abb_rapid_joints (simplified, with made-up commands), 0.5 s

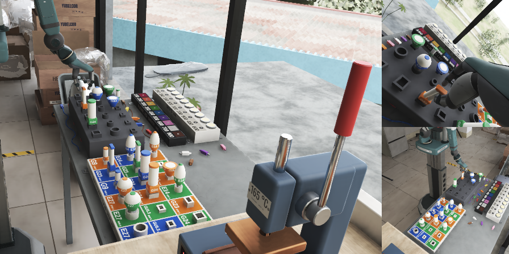R joints -92 44 124 -26 0, 29 484 197, 0 0 -100, -4 100 0, 14, tips 15 27 125, 15 68 126, 7 44 74. Torso joints 937. Base. Camera 1620 192 787, -80 42 -42, 42 90 10
MoveAbsJ [-91.9,44.3,124.3,-25.7,-0.2], v10, fine, tool0;
g_MoveTo 14.1;
Set_thumb [14.9,26.6,124.7];
Set_index [15.1,67.6,125.6];
Set_middle [6.7,43.8,73.5];
Set_torso [936.6];
Set_base [0.0,0.0,0.0];

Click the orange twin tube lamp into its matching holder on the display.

MoveAbsJ [-91.9,48.4,122.7,-28.1,-0.3], v50, fine, tool0;
g_MoveTo 13.9;
Set_thumb [14.9,26.7,124.7];
Set_index [15.3,67.6,125.6];
Set_middle [6.6,43.9,73.7];
